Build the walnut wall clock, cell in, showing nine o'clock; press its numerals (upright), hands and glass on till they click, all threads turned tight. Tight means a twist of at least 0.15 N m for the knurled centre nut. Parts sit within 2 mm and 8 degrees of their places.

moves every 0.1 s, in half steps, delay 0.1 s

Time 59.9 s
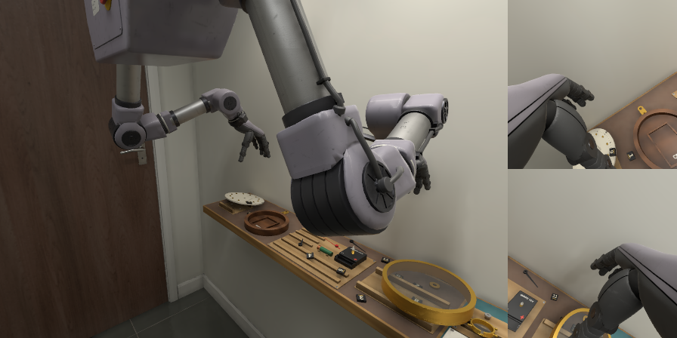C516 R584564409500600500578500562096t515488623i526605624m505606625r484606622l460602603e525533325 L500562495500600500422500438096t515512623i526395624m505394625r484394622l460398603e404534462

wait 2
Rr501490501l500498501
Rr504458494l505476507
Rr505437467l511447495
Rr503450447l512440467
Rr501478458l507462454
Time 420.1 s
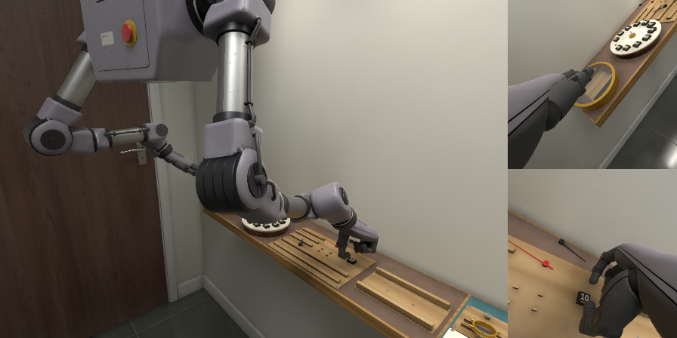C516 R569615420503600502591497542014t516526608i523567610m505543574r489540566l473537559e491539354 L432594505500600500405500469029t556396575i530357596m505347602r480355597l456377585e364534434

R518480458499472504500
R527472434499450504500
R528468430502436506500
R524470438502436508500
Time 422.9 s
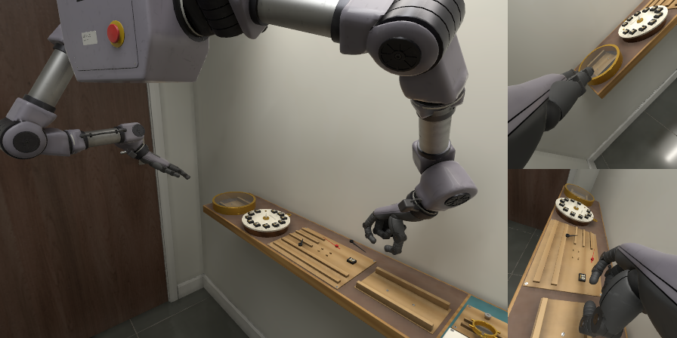C516 R574597408487599495466500594014t516526608i523567610m505543574r489540566l473537559e553485363 L403594503500600500412500452029t556396575i530357596m505347602r480355597l456377585e347533419

B490518538
B495509519
hold
hold
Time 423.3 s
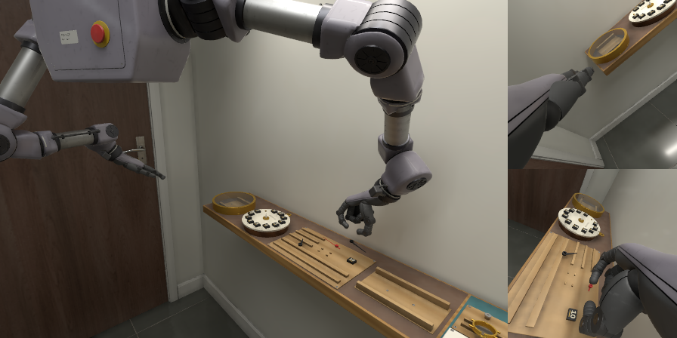C516 R567597422488599494458500591014t516526608i523567610m505543574r489540566l473537559e551485372 L388594500500600500417500444029t556396575i530357596m505347602r480355597l456377585e342533413

hold
hold
hold
hold
R502522499
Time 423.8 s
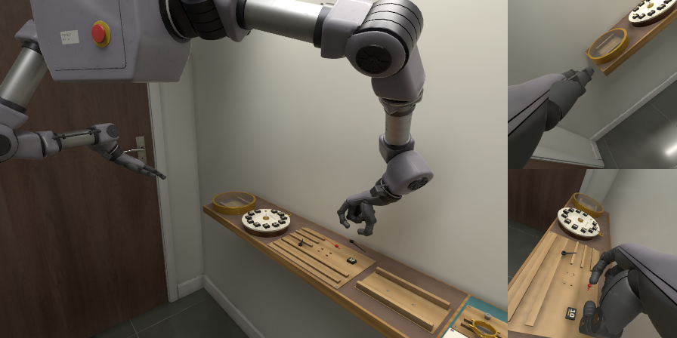C516 R568597421488599494458500591014t516526608i523567610m505543574r489540566l473537559e551485371 L389594500500600500417500445029t556396575i530357596m505347602r480355597l456377585e342534413

R502546499
R497570499
R500578500
R501570502
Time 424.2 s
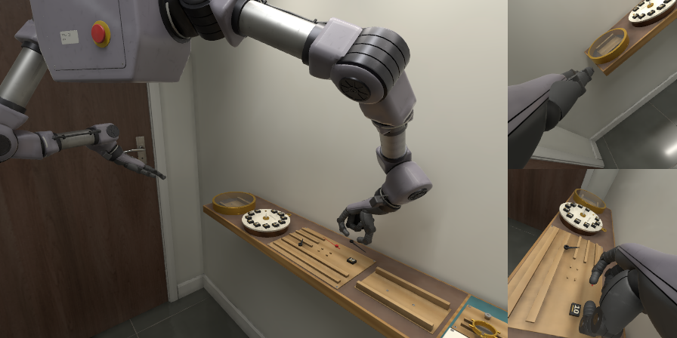C516 R568607421487599494458500591014t516526608i523567610m505543574r489540566l473537559e542505370 L389594500500600500417500444029t556396575i530357596m505347602r480355597l456377585e342534413

R499552503
R502526499
hold
hold
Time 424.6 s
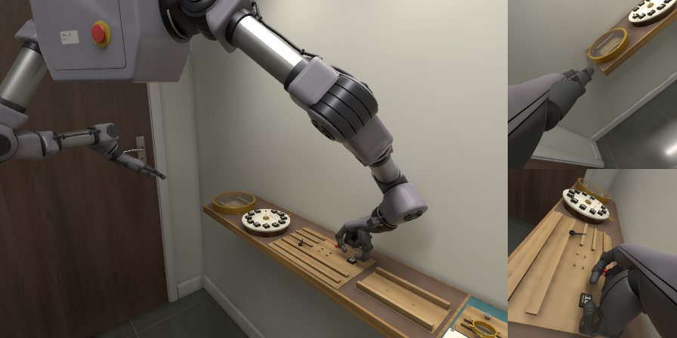C516 R568617421487599494458500591014t516526608i523567610m505543574r489540566l473537559e538513374 L389594500500600500417500444029t556396575i530357596m505347602r480355597l456377585e342534413

hold
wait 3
R499500498
hold
hold
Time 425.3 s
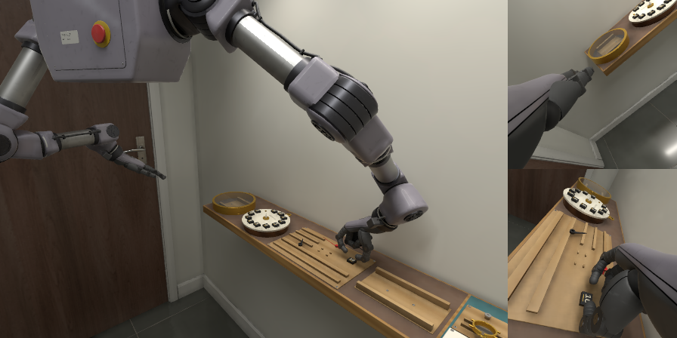C516 R568616421488599494458500591014t516526608i523567610m505543574r489540566l473537559e538513373 L389594500500600500417500444029t556396575i530357596m505347602r480355597l456377585e342534413

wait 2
R500502500501498502500
R500506500
R498510501
R499512503
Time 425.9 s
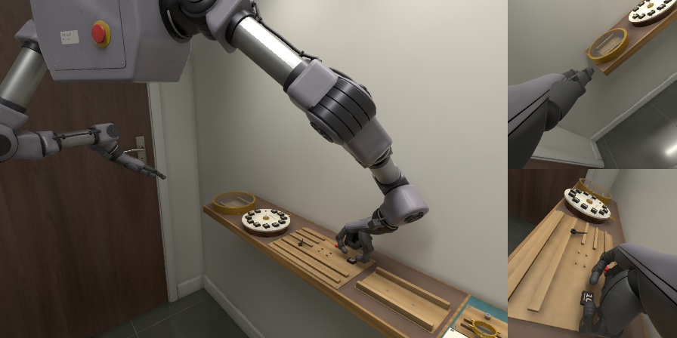C516 R568617421487599494457500590014t516526608i523567610m505543574r489540566l473537559e537514374 L389594500500600500417500444029t556396575i530357596m505347602r480355597l456377585e342534413

R500512500
R502512499
R500512500
R500510500
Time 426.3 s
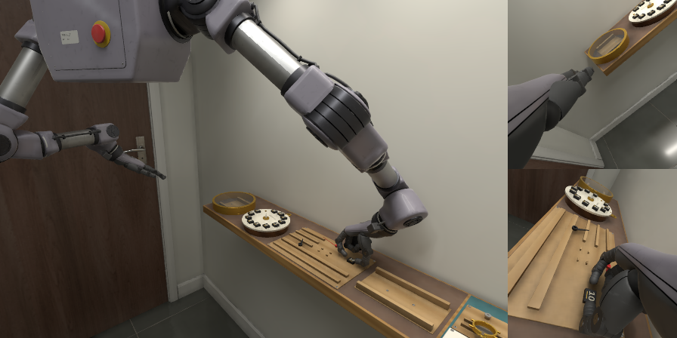C516 R568620421487599494457500590014t516526608i523567610m505543574r489540566l473537559e536517377 L389594500500600500417500444029t556396575i530357596m505347602r480355597l456377585e342534413

R500506500
hold
hold
Rt500501500i500498500
Rt500504500i500495500
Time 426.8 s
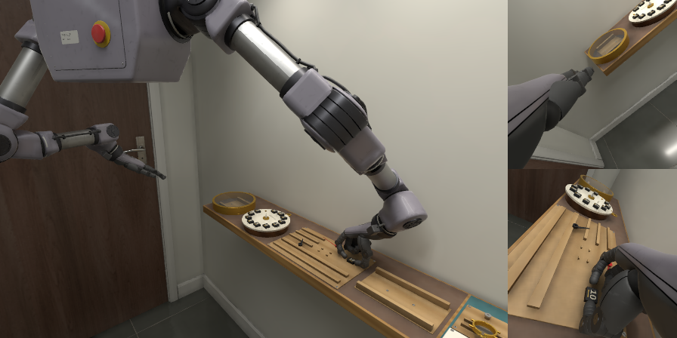C516 R568621421487599494457500590014t516526608i523566610m505543574r489540566l473537559e536518377 L389594500500600500417500444029t556396575i530357596m505347602r480355597l456377585e342534413

Rt500505500i500494500
Ri500494500
Ri500494500
Rt500499499i500498498
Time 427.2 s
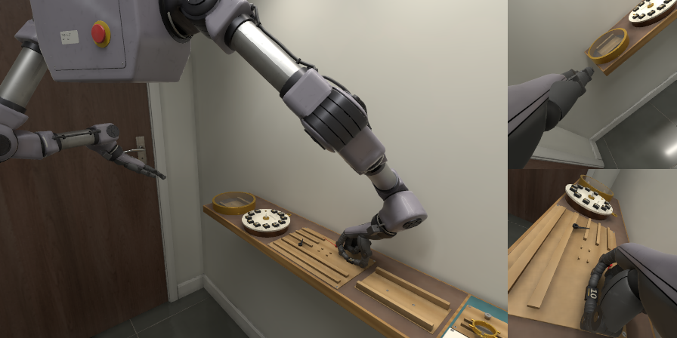C516 R568621421487599494457500590007t515530609i522560611m505543574r489540566l473537559e536518377 L389594500500600500417500444029t556396575i530357596m505347602r480355597l456377585e342534413

Rt501503498i500496497m500500498r500500498l500501498
Rt501506497i500494496m500500497r500500497l500500497
Ri500495497m500500497
Rt501508497i499493497m500500497r500500497l500500498
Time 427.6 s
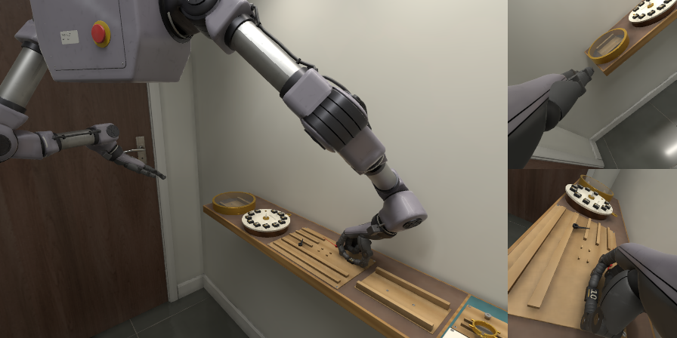C516 R568621421487599494457500590007t515530608i522559609m505543571r489540563l473537556e536518377 L389594500500600500417500444029t556396575i530357596m505347602r480355597l456377585e342534413

Rm500500497r500500497l500500498
Rt501508498m500500497l500500498
Rm500500497r500500497l500500498
hold
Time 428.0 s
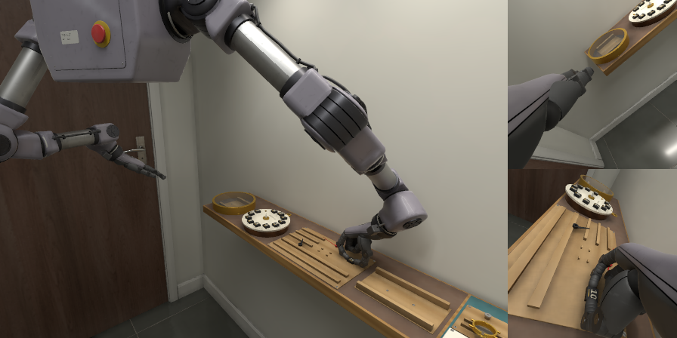C516 R568621421487599494457500590007t515530608i522560610m505543568r489540561l473538554e536518377 L389594500500600500417500444029t556396575i530357596m505347602r480355597l456377585e342534413

R500492500i499492496m500500497r500501497l500501498
R500482500
R494464502
R484450508500502500500m500501498r500501499l500501499
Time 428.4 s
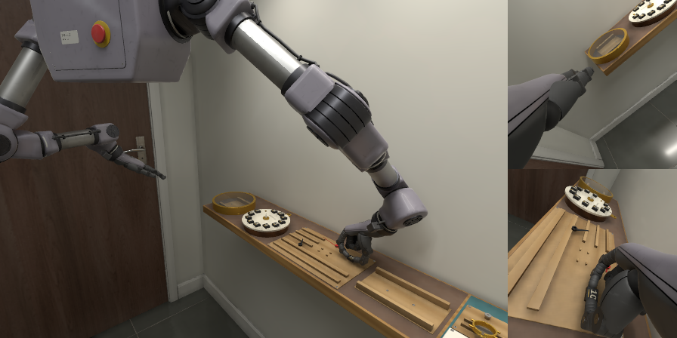C516 R567617421487599494457500590006t515530608i522559610m505543565r488541557l473538552e537514374 L389594500500600500417500444029t556396575i530357596m505347602r480355597l456377585e342534413

R461452534
R439464564500504500500
R424480590501506502500
R424492596501506502500m500501499r500501499l500501499
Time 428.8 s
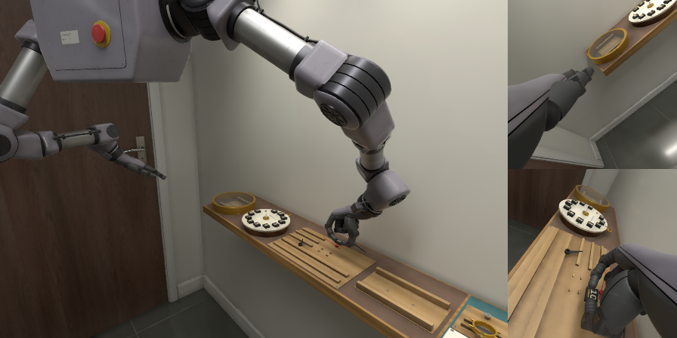C516 R556609432487599494460500591007t515530608i522559610m505544563r488542557l472539552e538507368 L389594500500600500417500444029t556396575i530357596m505347602r480355597l456377585e342534413

R424498601502508499500
R424500601502508499500
R426500600502508499500
R426500600500508500500
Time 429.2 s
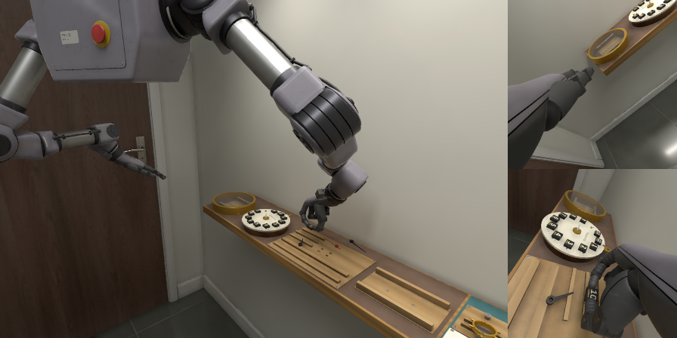C516 R542609451486599495464500593007t515530608i522559610m505545562r488543556l472540551e530518369 L389594500500600500417500444029t556396575i530357596m505347602r480355597l456377585e342534413

R427500598500510500500
R425500598500508500500
R425500598500508500500
R429500597499506498500
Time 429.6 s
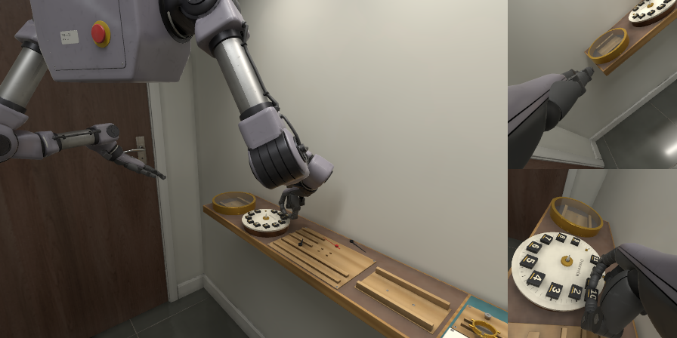C516 R526609471486599496470500595007t515530608i522559610m505545562r488543556l472540551e511537379 L389594500500600500417500444029t556396575i530357596m505347602r480355597l456377585e342534413

R436502586499506498500
R443506576
R459512555500502500500
R474516536
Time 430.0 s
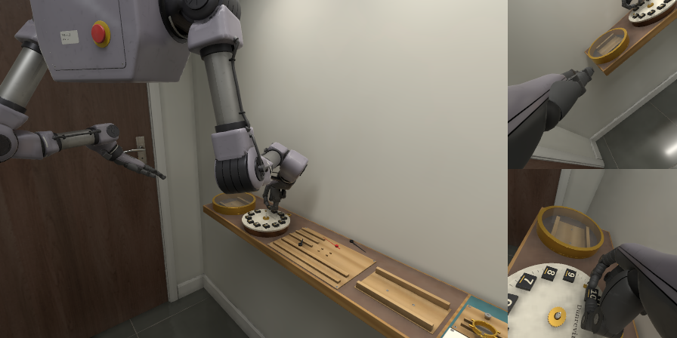C516 R512610490486599496473500596007t515530608i522559610m505545562r488543556l472540551e490548400 L389594500500600500417500444029t556396575i530357596m505347602r480355597l456377585e342534413

R487514517
hold
hold
hold
